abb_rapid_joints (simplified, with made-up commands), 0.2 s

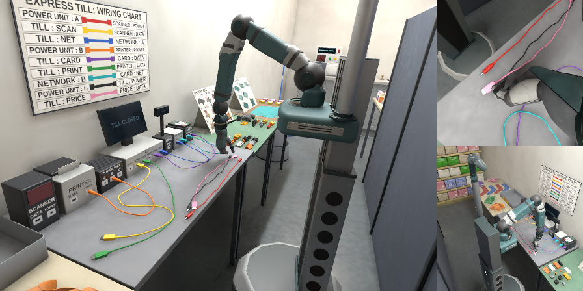R joints 11 53 120 12 -97, 395 -100 829, -10 -59 -80, 1 81 -59, 0, tips 51 44 116, 20 46 120, 5 37 70. Torso joints 752. Base. Camera 107 1126 1343, 24 -90 -36, -96 -28 5
MoveAbsJ [10.8,53.0,119.6,11.6,-96.8], v10, fine, tool0;
g_MoveTo 0.0;
Set_thumb [51.3,43.7,115.6];
Set_index [20.3,45.8,120.1];
Set_middle [5.5,36.6,70.4];
Set_torso [751.7];
Set_base [0.0,0.0,0.0];

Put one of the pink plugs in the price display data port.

MoveAbsJ [11.1,51.4,122.8,6.8,-97.1], v100, fine, tool0;
Set_thumb [51.3,43.8,115.5];
Set_index [20.4,45.8,119.9];
Set_middle [5.2,36.7,70.3];
